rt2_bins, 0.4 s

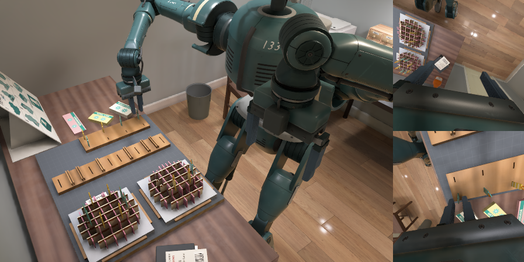R 273 -377 73, -1 1 -100, 99 -16 -1, 19. L 395 284 382, 0 0 -100, 0 100 0, 110. Base. Camera 778 477 771, -53 -56 -64, -73 69 0

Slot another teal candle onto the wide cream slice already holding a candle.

0 128 128 126 128 128 128 212 128 128 128 128 128 128 0 128 128 128
